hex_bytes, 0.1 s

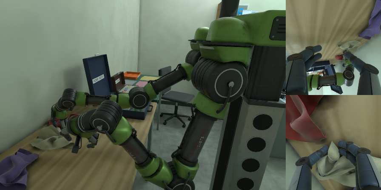R -442 515 884, -14 99 8, 88 16 -45, 25, tips 0 -21 145, 12 20 147, -12 21 147. L -220 381 584, -26 79 55, -96 -26 -9, 59, tips 0 39 146, 12 -38 147, -12 -38 147. Base. Camera 1356, 1 31 95, 100 -5 0

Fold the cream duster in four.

800800800800800800DD18008288008007DC8018007DC801800800800800800800873800800800800800800800800800800800800
